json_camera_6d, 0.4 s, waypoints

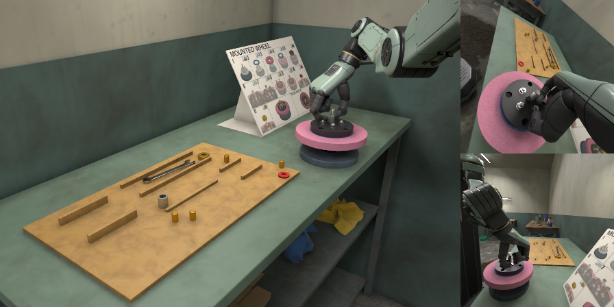R 288 -97 1177, 7 90 43, -95 19 -26, 6, tips 22 38 129, 26 74 131, 8 52 88, -13 49 78. Base. Camera 493, 0 -91 -41
{"arm": {"position": [0.288, -0.097, 1.177], "rotation": [0.319, 0.384, -0.866, -0.945, 0.194, -0.262], "gripper": 0.006, "thumb": [0.022, 0.038, 0.129], "index": [0.026, 0.074, 0.131], "middle": [0.008, 0.052, 0.088], "ring": [-0.013, 0.049, 0.078]}, "base": [0.000, 0.000, 0.000]}

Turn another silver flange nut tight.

{"arm": {"position": [0.288, -0.097, 1.177], "rotation": [0.316, 0.385, -0.867, -0.946, 0.194, -0.259], "gripper": 0.003, "thumb": [0.022, 0.040, 0.129], "index": [0.024, 0.072, 0.131], "middle": [0.008, 0.052, 0.090], "ring": [-0.013, 0.048, 0.080]}, "base": [0.000, 0.000, -0.001]}
